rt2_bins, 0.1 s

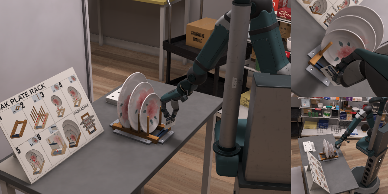R 275 372 93, 3 -5 -100, 47 88 -3, 0, tips 15 38 124, 23 53 125, 7 52 126. Base. Camera -1222 312 939, 89 10 -45, 11 -99 0

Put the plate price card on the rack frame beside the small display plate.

0 128 134 126 128 128 129 255 128 128 128 128 128 128 128 128 128 128 128 128
